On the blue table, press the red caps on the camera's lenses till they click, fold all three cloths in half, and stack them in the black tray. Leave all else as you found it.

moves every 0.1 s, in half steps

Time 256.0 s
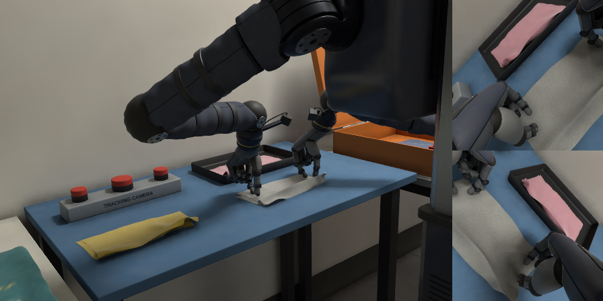C516 R556610561514597481420523556008t515529625i516561625m507543574r490540566l478539560e646572539 L515609533514597481539476411007t515471624i516441625m506457574r490460566l479461560e465544459

R491502506 L486502510i498490502
Ri499508502 Li498489502
Ri498508502 Li498489502
Li498489502
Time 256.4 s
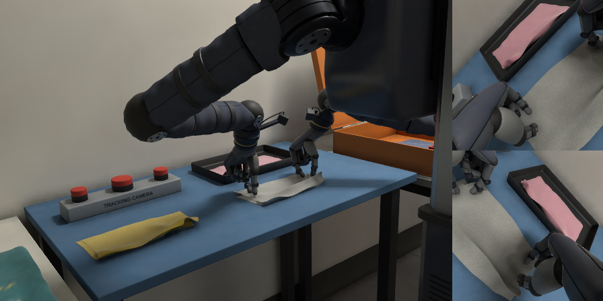C516 R555610562514597481420522556009t515529625i515563625m507543574r490540566l478539560e645573539 L514609534514597481539477411008t515471624i515438625m506456574r490460566l479461560e465543460

Li498489502
Ri499508502 Li498488502
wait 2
R490504512i498509501 L492506505i498488501
R480504523 L490506508i498488501e498494503
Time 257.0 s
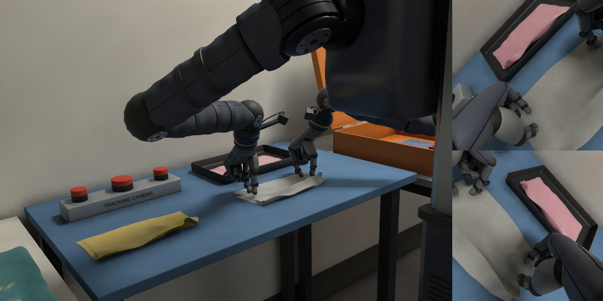C516 R554609563514597481420522556009t515529625i515564626m507543574r490540566l478539560e644572540 L513609534514597481539477411009t515471624i515437625m506456574r490460566l479461560e465543460

R474506529i498509501 L489506510i498487501e497492505
R474504529 L487506508
R478504526 L488506507
R482504524 L491506506
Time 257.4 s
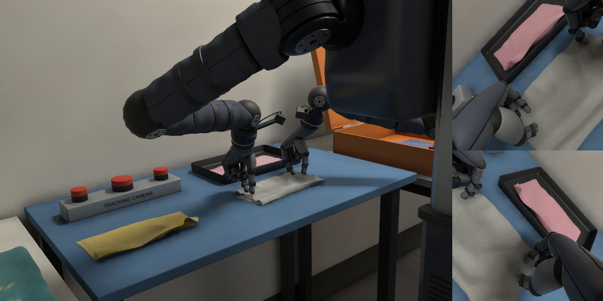C516 R549610568514597481420523556009t515529625i515564626m507543574r490540566l478539560e638572543 L512609536514597481539477411010t515471624i515435625m506456574r490460566l479461560e464542461

R489504514 L492506505
hold
R498504503 Li498490502
hold
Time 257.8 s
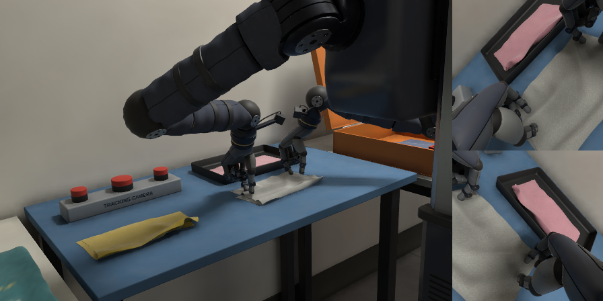C516 R548609569514597481420522556010t515529625i515565626m507543574r490540566l478539560e636572543 L512609536514597481539477411010t515471624i515435625m506456574r490460566l479461560e464542461

hold
R500484504 L494486501
R502466501t500496500i499511500 L497468501t500504500i499485501
R509462487t500488500i500511499 L510462492t500512500i500486499
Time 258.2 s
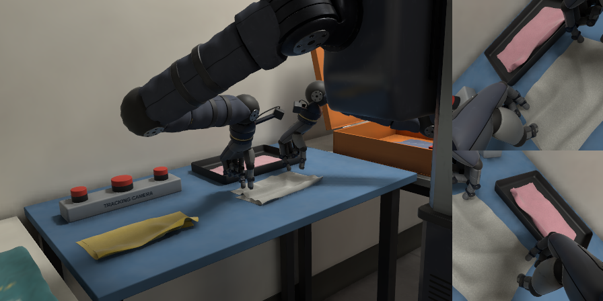C516 R548605569514597481420523556016t515528625i514574626m507543574r490540566l478539560e636571544 L511605536514597481540477411018t515473624i514423627m506456574r490460566l479461560e464541461

R521466468i501505499 L525466476i501496499
R534478448 L542478458i501502499
R541492436i501498500 L551492450
R534506448 L542506461e507512497
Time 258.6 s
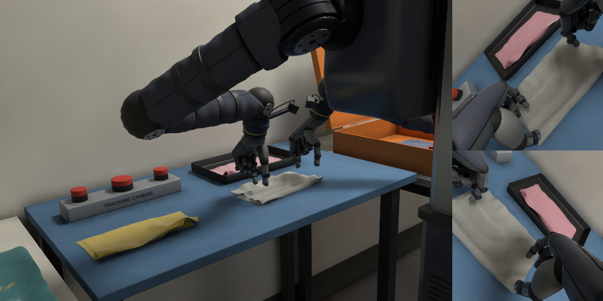C516 R556601558514597481420522556027t515518625i515577626m506543574r490540566l478539560e643572541 L521601527514597481540477411028t515482624i515423626m506456574r490460566l479461560e464542459

R519514467i500499500 L527514477i500501500
R510522485 L514522490i500501500
R504528493 L506528494
R502530497 L501528498
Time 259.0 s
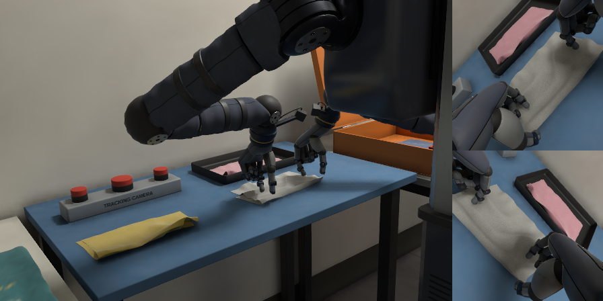C516 R558606555514597481420523556027t515518625i515576626m506543574r490540566l478539560e647573537 L523606525514597480540476411028t515483624i515423626m506456574r490460566l479461560e465544459

R500526500 L501526498
R500516500 L499516497
R500506500
hold
L501506498498500499500
R501504498i500501500 Li500499500
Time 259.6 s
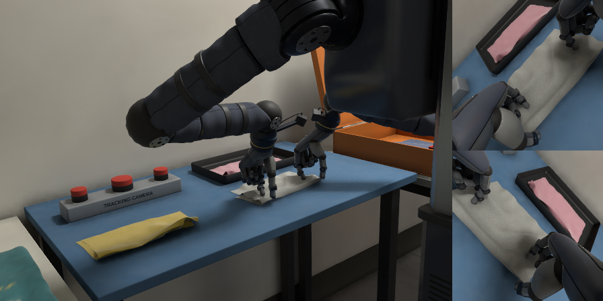C516 R558609555514597481420522556027t515518625i515576625m506543574r490540566l478539560e648573536 L523609525514597481540477411027t515483624i515424625m506456574r490460566l479461560e466546458

R505502492 L505504489
R511502483 L509504482
R513504480 L512506477
R514504478 L514506475
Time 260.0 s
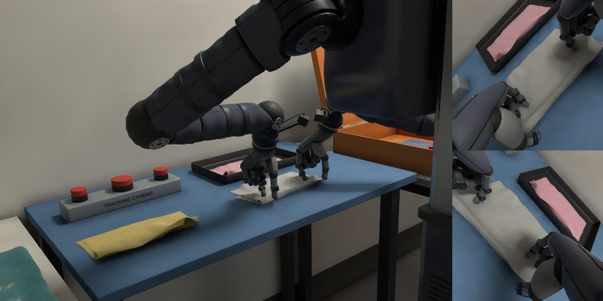C516 R559609552513597481420522556028t515518625i515578625m506543574r490540566l478539560e650573535 L525608523514597482540478411029t515483624i515421625m506456574r490460566l479461560e466546457

R514504478 L514506475
R512504482 L511506479i501504500
Ri501498500 L509506487
Li501505500
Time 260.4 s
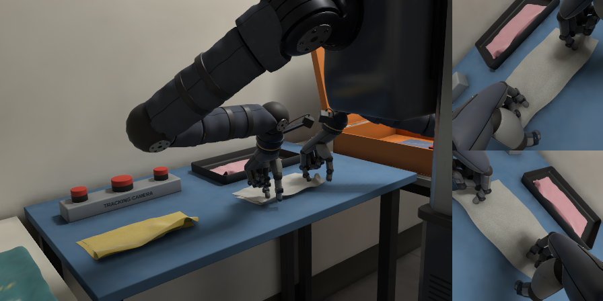C516 R561609549513597481420522556028t515518625i515578625m506543574r490540566l478539560e652573533 L527608519514597482540478411029t515483624i515422625m506456574r490460566l479461560e466547456

hold
Ri501498501
hold
Li500503500
R505504492i500498500 L505504489
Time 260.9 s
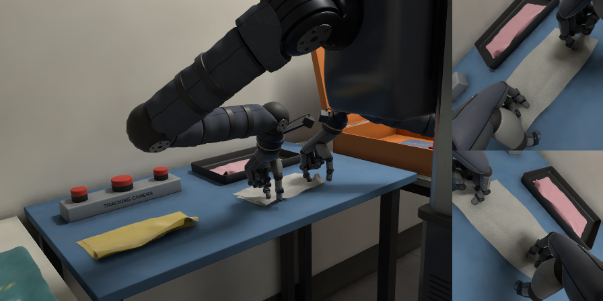C516 R561609549513597481420522556027t515518625i515577626m506543574r490540566l478539560e652573533 L527608519514597481540477411028t515483624i515424625m506456574r490460566l479461560e467547456

R510504485 L509504482
R512504482 L511504479e499500497
R512504482i501498499 L512504477
R511504483 L511504479
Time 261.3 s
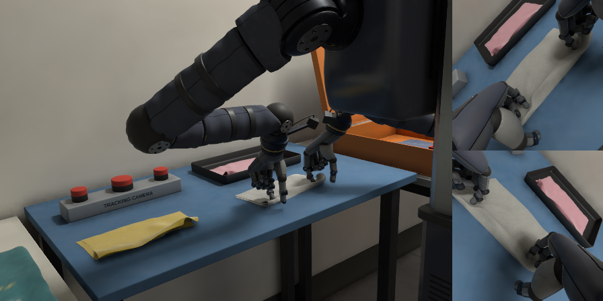C516 R563609546513597481420522556027t515518625i515576625m506543574r490540566l478539560e654573531 L529609515514597481540477411028t515483624i515424625m506456574r490460566l479461560e467548455

R510504485 L510504480
R507502490 L507504485
Ri500498500
hold
R501502498
Li501502501
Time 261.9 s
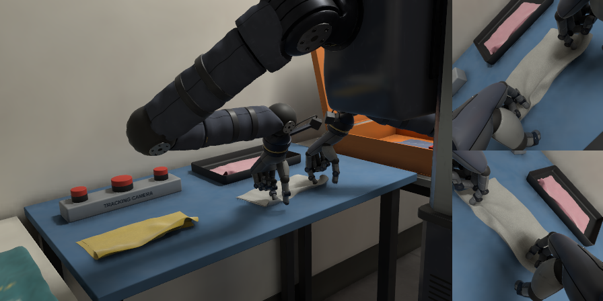C516 R564609544514597481420522556027t515518625i516576625m506543574r490540566l478539560e656573530 L530608514514597481540477411028t515483624i515424625m506456574r490460566l479461560e467548454

R501490498i499499500e498498511 L500492496
R503474499t500503500i499497500 L500478496t500498500i500504500
R502466501502502501500t500505500i500496500 L497470501502496501500t500495500i499508499
R501470503505502503500t500505500i500496500 L496470502504492505500i499506499
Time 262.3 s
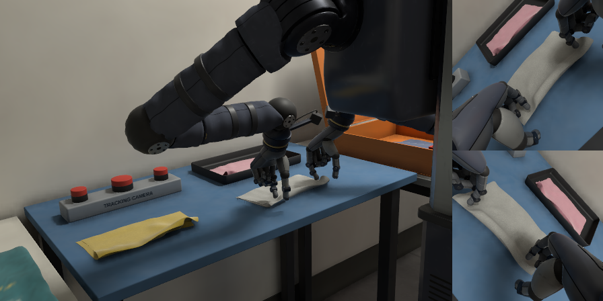C516 R565605544514597481420522557023t515520625i515573625m507543574r490540566l478539560e655572532 L530605513514597482541477412024t515481624i515428626m506457574r490460566l479461560e466548454

R499478502508502505500t500505500i500496500 L496476502507486507500t500496500
R501484503512504508500t500504500i500496500 L495484504510480511500t500496500
R501486503515506510500t501509498i501492499r500500499l501500499 L495488504511476512500t500496500e516514515
R501486506515506510500t500501500i500499500r499500500l501500500 L492488505513474513500t501494499i501507499m500500499l500500499
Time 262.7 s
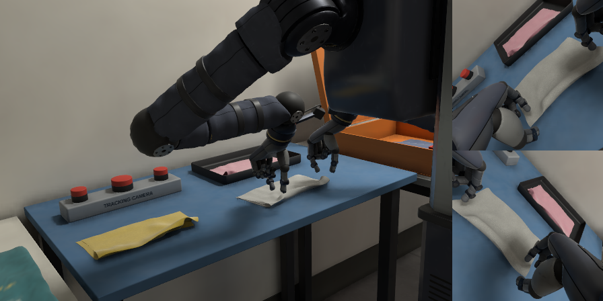C516 R564600545507599490421512560014t515526624i515568625m507543574r490540566l479539560e657572531 L529600514509599490554487417017t515476624i515432625m506457574r490460566l479461560e468550456

R500488504513504509500t501508498i501493498r500500499l500500499 L492490505513476513500t500499500i500501500m499500500l501500500
R501492503513504509500t499497501i499502501r500500501l500500501 L495492504510480511500t501494499i501506499m500500499
R502494501510504507500 L496494502506486509500t500501501i500497501m500500501
R501494503507502504500 L497496501506490506500
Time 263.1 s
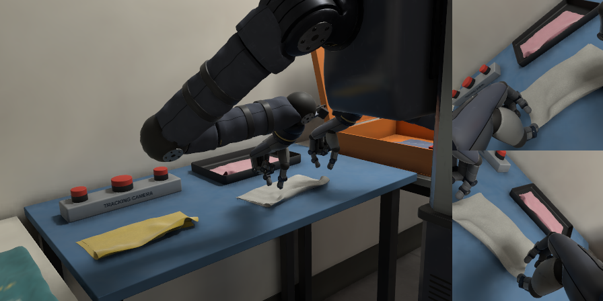C516 R564598546501600499423502564013t515527624i515567625m507543574r490540566l479539560e660572528 L527598515502600499567498426010t516471624i516436625m506457573r490460566l479461559e472553459

Ri500501500
hold
hold
hold
R499514497 L501514498500498500500
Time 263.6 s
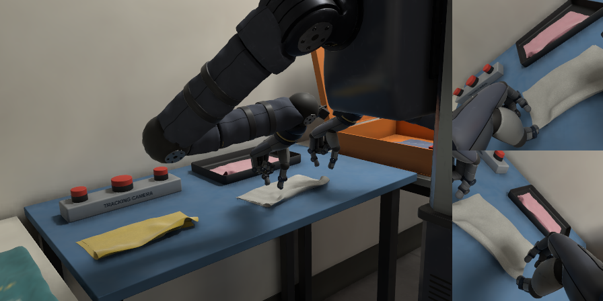C516 R564598547500600500423500564015t515526625i515568625m507543574r490540566l479539560e661572528 L527598515500600500569500427015t515474625i516432626m506457574r490460566l479461559e473554459

R499528494500498500500 L502526494
R497534493 L501534491500498500500
R497536493500498500500t500498500i500503500 L501534491t500503500i500497500e504508493
R499532494 L502532494500498500500e504506498
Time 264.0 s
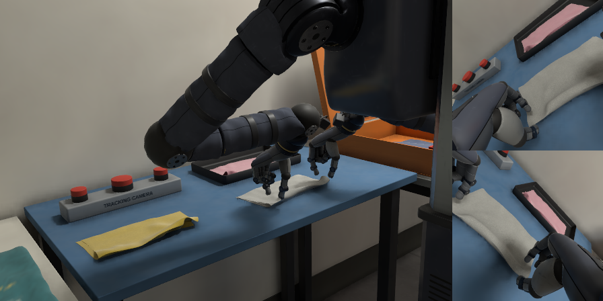C516 R564605545500600500422500563015t515525625i515568625m507543574r490540566l479539560e662572525 L527605514500600500570500428015t515474625i516432626m506457574r490460566l479461559e474556457

R499526497 L501526498
R500522500 L500522500i499499500
R500520500 L500520500
R500512500
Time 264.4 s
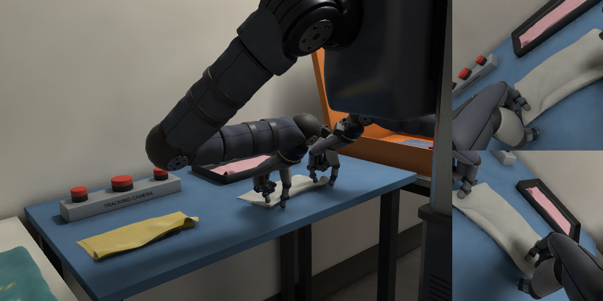C516 R564610545500600500422500563018t515524625i515570625m507543574r490540566l479539560e663572524 L527610514500600500570500429018t515477625i515430626m506457574r490460566l479461559e474557456

L501506498
R500502500500498500500 Li500499500
L499506497
hold
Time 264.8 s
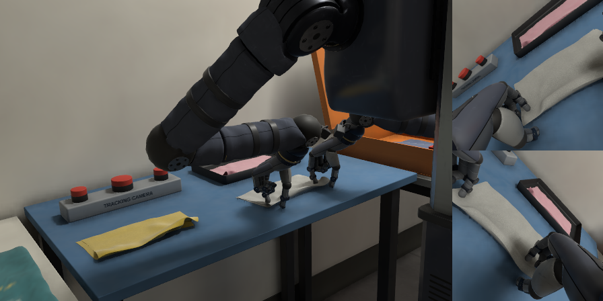C516 R564611545500600500421500562018t515524625i515571625m507543574r490540566l479539560e663572524 L527610514500600501570500429018t515477625i515430625m506457574r490460566l479461559e475557456

hold
L500506500
R496502502t501503500i500496500 L497506501t500496500i500503500
R494502506t501510498i501492498r500500499l500500499 L496506502t501490498i501507499m500500499l500500499
R492500505t500505500i500498500 L495506504t500496499i500502500m500499500l499500500
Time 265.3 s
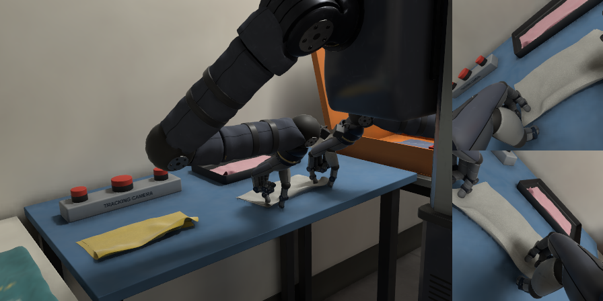C516 R563611546500600500421500562013t515527624i515567625m507543574r490540566l479539560e662572524 L527610514500600501570501429013t515473624i515433625m506457574r490460566l479461559e474557456

R492500505t500504500i500497500 L495506504t500496500i500503501m500499500
R494500506 L495504504m500500501l500500501
Ri500497500 Lt500500501i500500501
Rt501509497i501492498 Lt501483495i502515495m500500498r500500499l501500499
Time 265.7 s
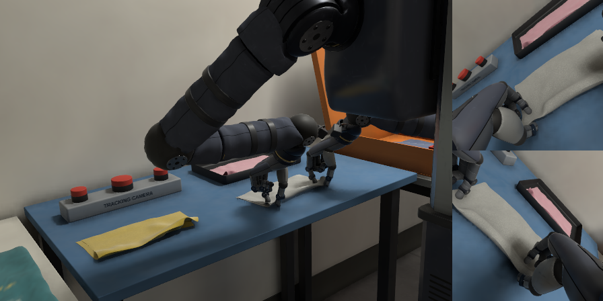C516 R562611546500600500421500562008t515530624i516564625m507543574r490540566l478539559e661573525 L526610515500600501570500429008t515470624i516438625m506456575r490460566l478461560e474556456

R497500501t502525491i503478492m500500497r500501498l501500498 Lt503469487i505528487m500500497r500500497l501500497
Rt504534484i506470485r500500497 Lt502475490i504524490m500500497
R500498500t502522490i504480491m500500497r500500497l501500497 Lt501489496i502511496m500500497r500500497l501500497
Rt501516493i502485494m500500497r500500497 Lt500493498i500506498m500500497r500500497
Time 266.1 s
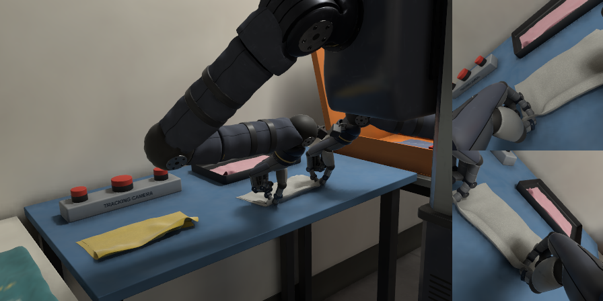C516 R562610546500600500421500562000t516541622i517555622m507543571r490540563l479539557e661573525 L526610515500600500570500429000t517460622i520446623m506456571r490460563l479461557e474556456

Rt501511496i502490496m500500497r500500497l501500498 Lt499496499i498503499m500500497l501500498
Rt500507498i501494498m500500497r500500497l500500498 Lt500498500i499501500m500500497r500500497l500500498
Rm500500497r500500497l500500498 Lt500498500m500500497l500500498
Rt500510497i501491497m500500497l500500498 Lt501492498i501506498m500500497r500499498l500499498
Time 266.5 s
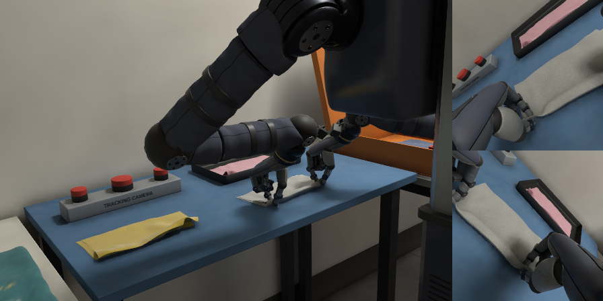C516 R562610546500600500421500562000t516541622i516556623m507544567r490540560l479539554e661573525 L526610515500600500570500429000t515461623i517446623m507456567r490460560l479461554e474556456

Ri502490497m500500497r500501497l500501498 Lt501488496i501511496m500500497r500499498
Rt501511496m500500497l500501498 Ll500499499
Ri502489496m500501498 Lt501488496m500499498r500499498l500499499
Rt500512496m500501498r499501499l500501499 Li502511496m500499498l500499499
Ll500499499
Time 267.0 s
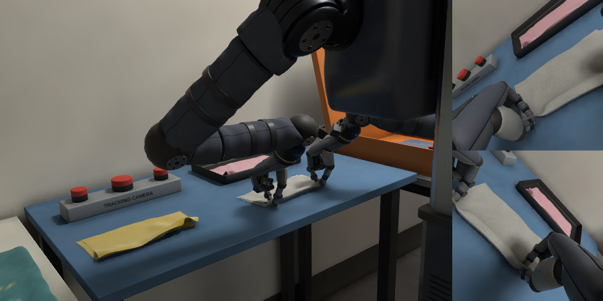C516 R562610546500600500421500562000t516540623i517555624m507544563r490541557l478541552e661573525 L526610515500600500570500429000t515461623i517446624m507455564r490459557l479459552e474556456

R500498500r499502499l500501499 L498498499t502487495r499499499l500499499
R499482502i502488496 L497482501i502512495
R495462504t501512495 L497462505r499498499
R493446507 L495448508e491482518
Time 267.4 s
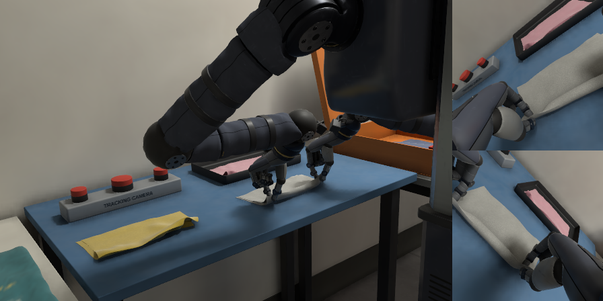C516 R561606547500600500421500562000t516541623i517555624m507545563r490543556l478542551e660573526 L525606516501600500570500429000t515460623i517446624m507455563r490458556l478458551e473556456

R490438512t501513495 L490440512e489478521
R483434520i502488495 L484432521e486474522
R474430529 L477430528e483470522
R471430538 L470432535e483466522
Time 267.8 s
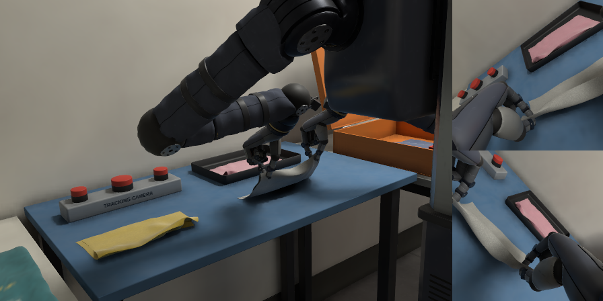C516 R558592551500600500422500562000t517541623i517555624m507545563r490543556l478542551e652573533 L522592520500600500570500429000t515460623i517446624m507455563r489457556l478458551e470550461

R470434543500500500500 L466436542e483464522
R467444550502502501500 L465444554501502503500e486464525
R467454562503502502500 L464454563502502504500e491468525
R467468574504502505500 L463468576505502503500e494472527
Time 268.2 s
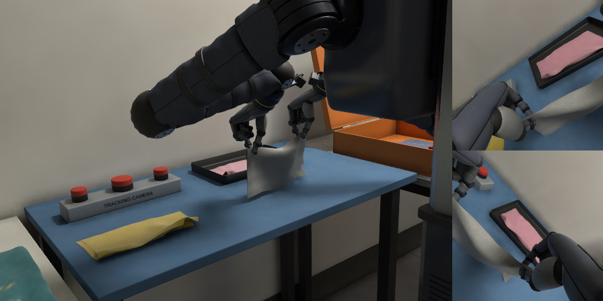C516 R550579562499600501422499563000t517541623i518555624m507545563r490543556l478542551e639571543 L514579531499600500570501428000t515460623i517446624m507455563r489457556l478458551e467542466

R465478584506504506500 L461478589507502504500e498476529
R463482590507504504500 L460482595508504505500e503478533
R465484591507504504500 L460486595508504505500e504478534
R465486591507504507500 L460486595507504504500
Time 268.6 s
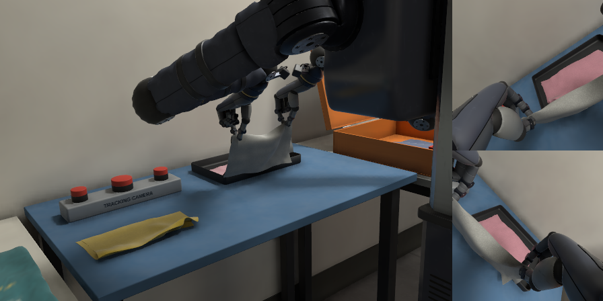C516 R542575582496600505424494565000t517541623i518555624m507545563r490543556l478542551e632567551 L505575552496600505568507427000t516460623i517446624m507455563r489457556l478458551e467537474

R465486591507504507500 L460486595507504504500
R465488591508504505500 L460486595508504505500
R464488589508504505500i501488495 L461486594508504505500e516480539
R468488582507502504500 L463488586508502505500e517480537
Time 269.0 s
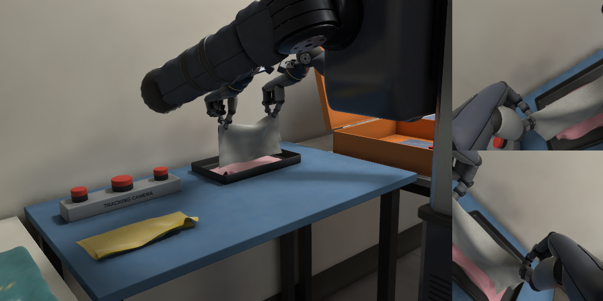C516 R534572603492599510426487566000t517541623i517555624m507545563r490543556l478542551e624562557 L496572573493599510565512425000t516460623i517446624m507455563r489457556l478458551e470533483

R472488573507502504500 L467490574508502505500e517486532
R480492554 L476492556
R485494533505502503500 L485494538505502503500
R492496516 L494498517
